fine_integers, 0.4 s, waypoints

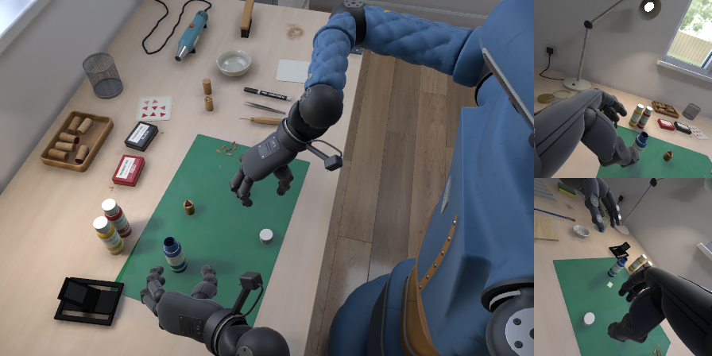R 498 1 152, 0 0 -100, 88 48 0, 50, tips 17 13 124, 27 80 125, 6 80 124, -13 40 67. L 582 211 184, 35 -74 -57, -92 -38 -6, 60, tips 17 -9 123, 27 -85 125, 6 -85 125, -13 -40 67. Camera 369 458 863, 15 -56 -81, -97 -25 -1
49789,125,15231,15989,27023,-67,5044,1714,1325,12373,2661,8042,12464,560,7997,12447,-1309,4012,6691,58180,21107,18400,20042,-13824,10975,5956,1705,-872,12348,2701,-8478,12484,560,-8479,12460,-1312,-4040,6673

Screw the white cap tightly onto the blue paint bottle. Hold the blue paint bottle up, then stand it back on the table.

48876,2026,6074,14019,28148,-41,5056,1724,1348,12388,2654,8022,12473,560,7999,12459,-1311,4016,6718,61727,19216,10372,18497,-10780,13586,5997,1711,-841,12348,2708,-8454,12484,560,-8409,12460,-1303,-4047,6592
